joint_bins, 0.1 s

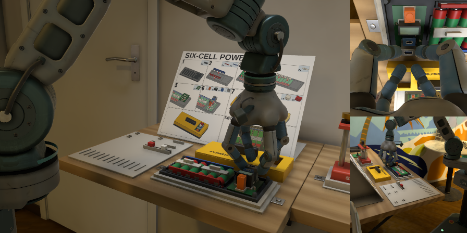R joints 72 -15 26 94 -9 54 -76, 379 -508 854, 14 -4 -99, 89 45 11, 28, tips 0 -28 156, 28 0 156, 0 19 153, -19 0 153. Torso joints 490. Base. Camera -248 -485 1095, 94 23 -24, 24 -97 2

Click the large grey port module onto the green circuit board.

128 128 130 126 128 130 127 21 128 128 128 128 128 128 128 128 128 128 128 128 128 128 128 128
